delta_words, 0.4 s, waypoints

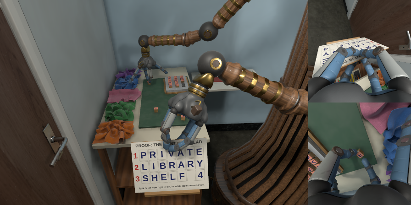R -95 647 1291, 0 100 0, -36 0 93, 28, tips 0 -24 179, 143 0 160, 0 24 179, -146 0 158. L 11 456 433, -50 76 -41, -61 -65 -46, 4, tips 0 12 175, 11 0 175, 0 -12 176, -11 -1 176. Base. Camera 1484, -5 55 83, 100 8 0

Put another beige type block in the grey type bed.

R left 1 down 13 tipaway 0 close 1t500500500i503500497m500500500r500500500 L right 0 tipaway 0 close 4t495479484i465481469m517538465r533515472 B500500500
